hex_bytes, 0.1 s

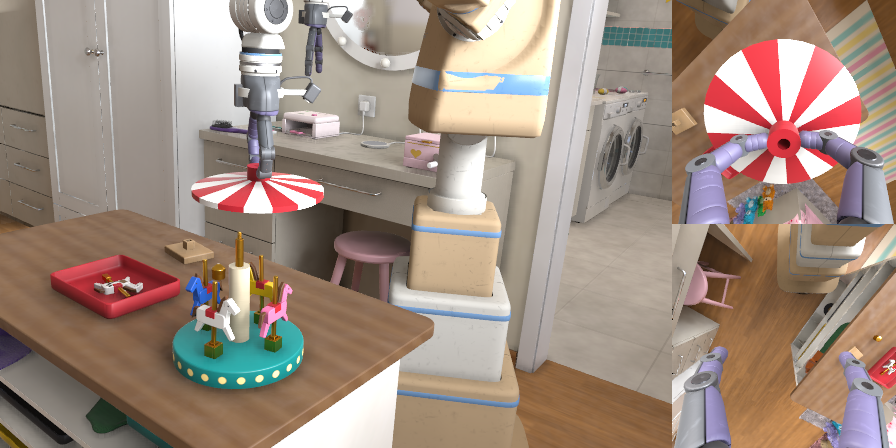R -49 84 1526, 0 100 0, -14 0 -99, 126, tips 0 -74 146, 0 74 147. L -103 207 887, 0 100 1, 29 1 -96, 27, tips 0 22 130, 0 -22 130. Base. Camera 1177, 2 30 95, 100 -5 0

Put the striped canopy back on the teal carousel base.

8008008008008008000008008008008008008007868CA811800800800E5F800800800800800800800800800
